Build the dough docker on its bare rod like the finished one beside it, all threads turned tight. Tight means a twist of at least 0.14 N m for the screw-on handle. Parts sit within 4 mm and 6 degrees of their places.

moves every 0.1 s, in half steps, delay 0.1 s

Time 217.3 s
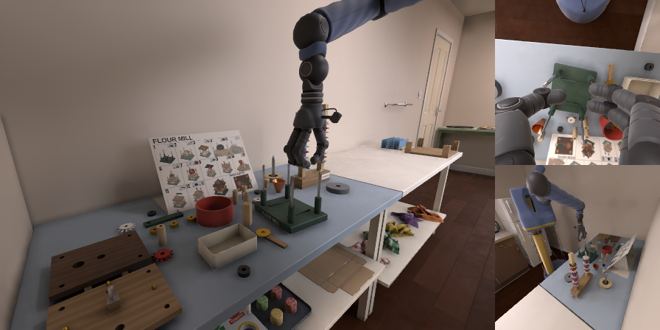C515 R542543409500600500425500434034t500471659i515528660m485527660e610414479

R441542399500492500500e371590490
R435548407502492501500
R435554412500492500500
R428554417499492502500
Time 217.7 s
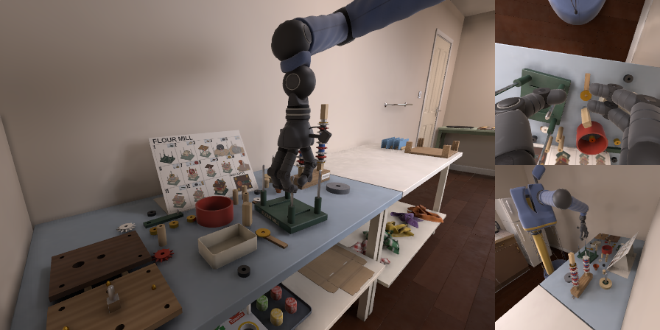C515 R528554389501600500429500430034t500471659i515528660m485528660e581435475

R422560422501492503500
R419564427502492501500
R421564431500492500500e408572447
R428560439499494502500e425556451
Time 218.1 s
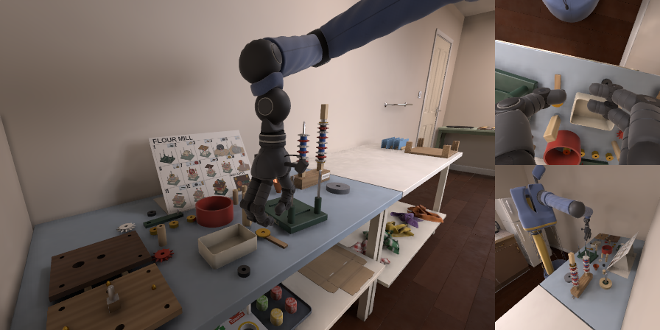C515 R513566375501600500433501426034t500471659i515528660m485528660e563449467

R435554446501496503500
R449546458
R465536469501498503500
R482524483
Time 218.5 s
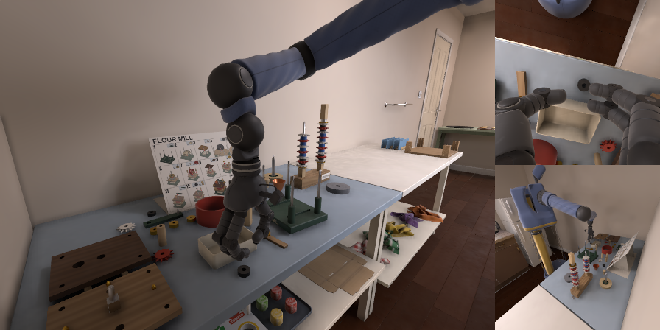C515 R500578364501600500435501424034t500471659i515528660m485528660e548461456

R495516494
R499510497
R501506498
R501502498
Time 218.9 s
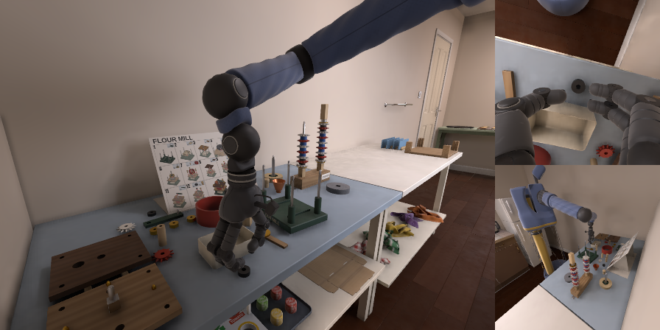C515 R498582363500600500435500424034t500471659i515528660m485528660e545465453

hold
hold
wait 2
R504498498
R506498499
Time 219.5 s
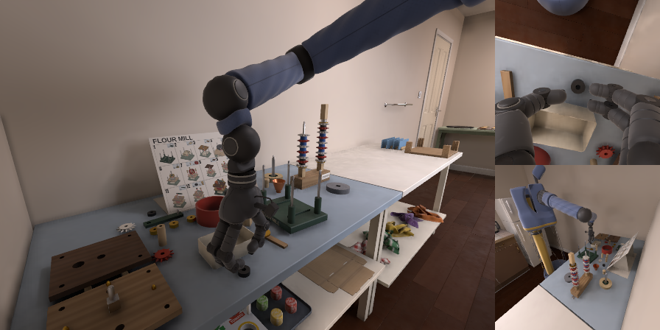C515 R498582363500600500435500424034t500471659i515528660m485528660e546465453

hold
hold
hold
R503508499t500501500i500499500m500499500
R503522499t500503499i500498499m500498499
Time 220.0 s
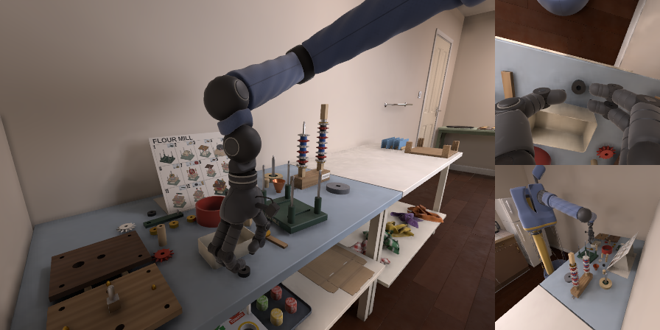C515 R499582363500600500435500424034t500471659i515528660m485528660e546465453

R503530499t500502500i500499500m500499500
R501532498t500503499i500498499m500498499
R501526498
R503520499t500502499
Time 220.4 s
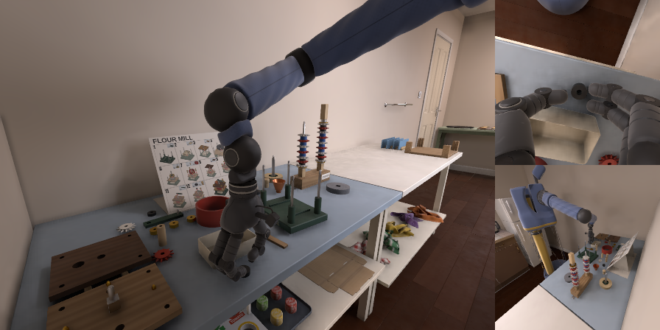C515 R499589363500600500435500424031t500473658i515526660m485526660e546467452

R503512499t500499500i500500501m500500501
R503506499t500498501
hold
Rt500499501
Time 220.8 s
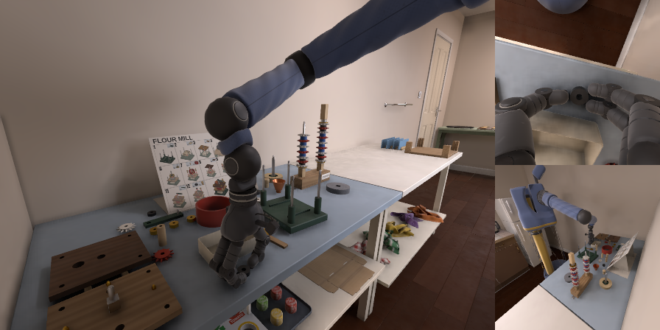C515 R499592363500600500435500424029t500473658i515525659m485525659e546469452

Rt500504501i500497501m500497501
Rt500505501i500496501m500496501
Ri500495500m500495500
Rt500503500i500495500m500495500
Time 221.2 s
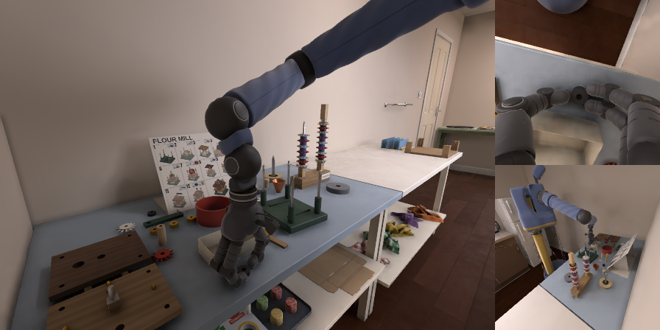C515 R499592363500600500435500424023t500477659i515523660m485523660e546469452

Rt500503500i500495500m500495500
Rt500498500i500500499m500500499
Rt500500499i500500499m500499499
Rt500501498i500500499
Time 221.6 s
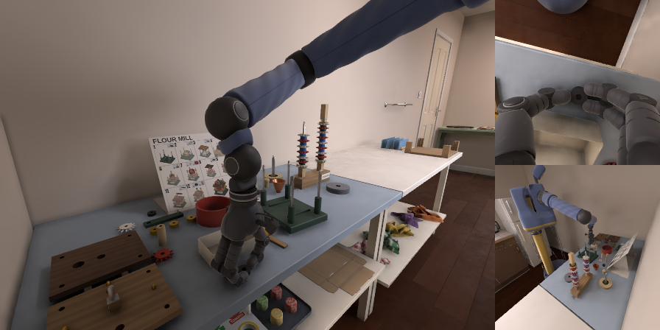C515 R499592363500600500435500424020t500477658i515520660m485520660e546469452

Rt500502499i500498500m500498500
hold
hold
R503496499t500502500m500498500
R503494499
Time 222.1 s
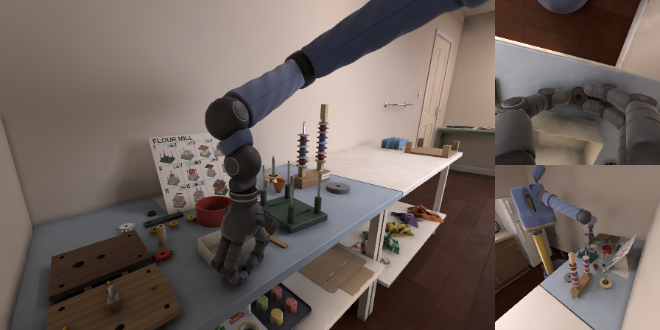C515 R499592363500600500435500424019t500478658i515519660m485520659e546469452

R503492499
R501488498t500503499i500498499m500497499
R501474498
R502460501
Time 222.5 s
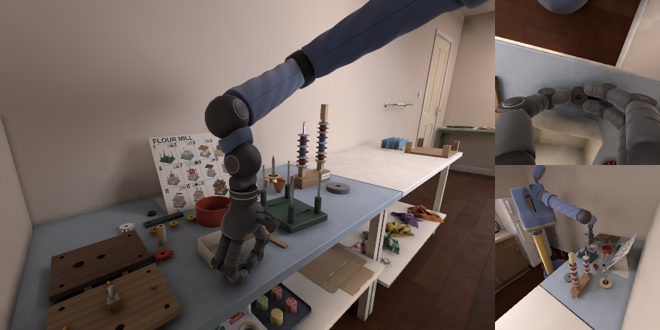C515 R499591363500600500435500424019t500478658i515519660m485520660e546468452

R505452506
R509448516
R515438532500502500500
R519428550500504500500
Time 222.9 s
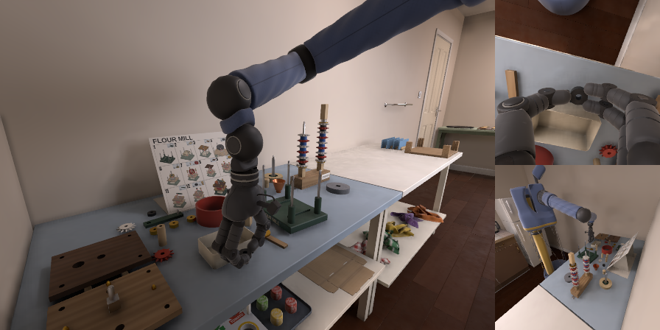C515 R500579367499600500435500424019t500478658i515519660m485520660e550462457

R526418564500504500500
R531412575501504498500
R536410585499506497500
R538414594499508497500
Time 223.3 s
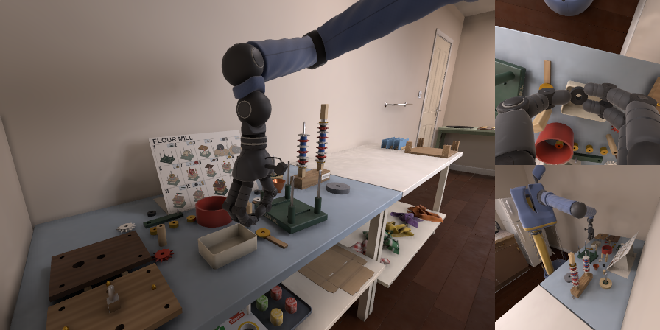C515 R505563380499600500433500426019t500478658i515519660m485520660e560451465

R542422599500508500500
R542428601500508500500
R545432604501508498500
R544436605501508498500e613424526
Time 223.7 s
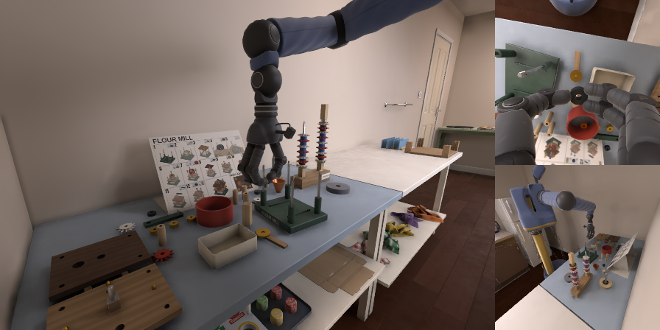C515 R514547402499600500428499430019t500478658i515519660m485520660e582433475

R546440607500508500500e620430519
R548442608500510500500
R550444612501510498500
R550448612501510498500
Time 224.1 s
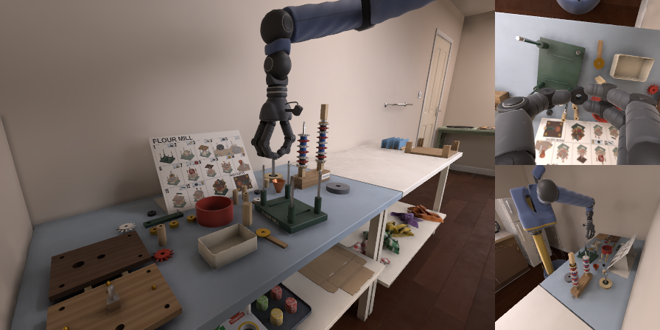C515 R523535425499600500424499435019t500478658i515519660m485520660e607417479

R550450612500508500500e604442494
R552452611500508500500e599450490
R554454612500510500500e589456486
R554456612501510498500e581462485
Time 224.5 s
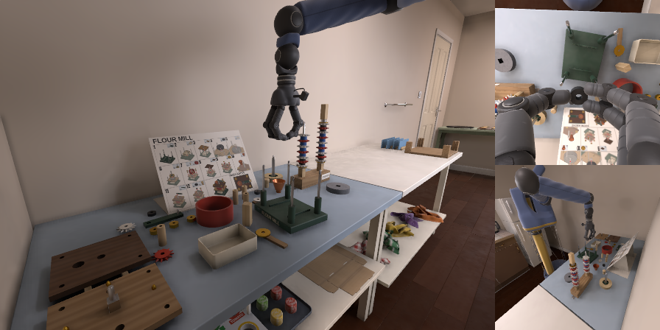C515 R534525450500600499420499440019t500478658i515519660m485520660e629404478

R554456612503508499500
R555458611502508501500
R555460611500508500500
R557462612501506498500e545474484
